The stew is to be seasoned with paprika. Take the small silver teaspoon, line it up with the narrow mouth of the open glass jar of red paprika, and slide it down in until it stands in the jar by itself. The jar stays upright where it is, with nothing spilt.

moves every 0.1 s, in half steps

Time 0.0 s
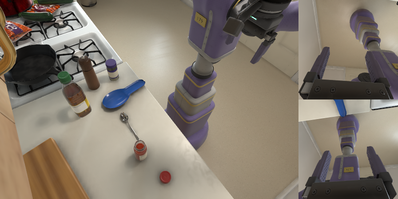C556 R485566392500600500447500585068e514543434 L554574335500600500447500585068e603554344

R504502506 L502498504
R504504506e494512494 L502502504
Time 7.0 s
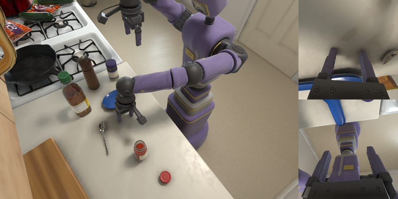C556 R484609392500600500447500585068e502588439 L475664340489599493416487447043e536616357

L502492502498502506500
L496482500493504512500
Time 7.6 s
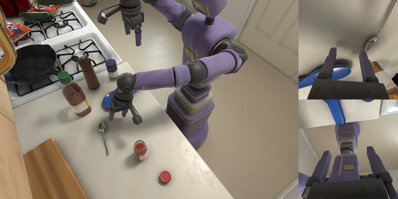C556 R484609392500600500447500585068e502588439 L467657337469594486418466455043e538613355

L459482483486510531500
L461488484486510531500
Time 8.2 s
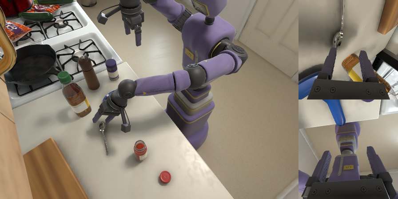C556 R484609392500600500447500585068e502588439 L452654330437575478431434471043e538616354

L469506486486510531500
L475510488486510529500
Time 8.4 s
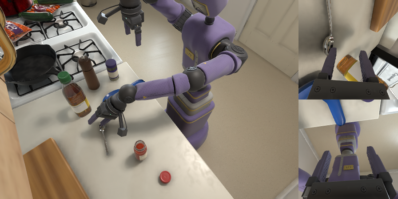C556 R484609392500600500447500585068e502588439 L448655328428566477438425477043e537619353

L481512491488508525500
L488514493491506519500
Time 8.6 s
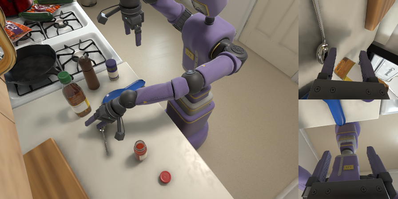C556 R484609392500600500447500585068e502588439 L445656327422558477445418483043e537623353

L496514498493504514500
L502510502496502508500
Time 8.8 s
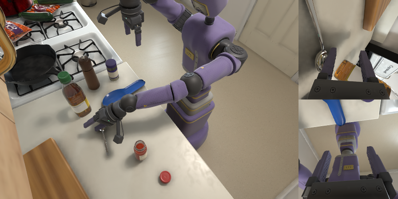C556 R484609392500600500447500585068e502588439 L444658326418553477449415486043e537625353

L506506504498500504500
hold
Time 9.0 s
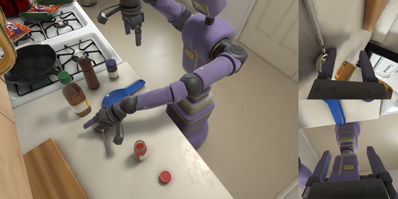C556 R485609392500600500447500585068e502588439 L443659325417551477450414487043e537626353

hold
hold
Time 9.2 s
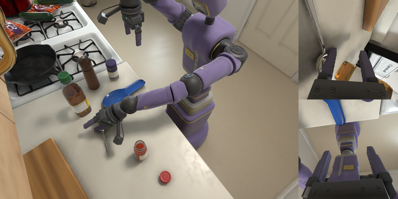C556 R485609392500600500447500585068e502588439 L443659325417551477451414487043e537626353

L513500509500504494500
L521502515501510488500
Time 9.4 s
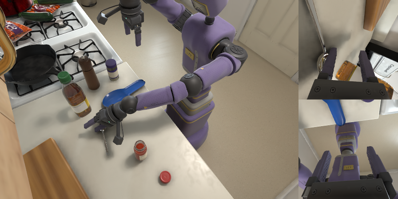C556 R484609392500600500447500585068e502588439 L444659326418554479448416488042e537626353

L531502520497516482500e511486489
L537502524495522476500
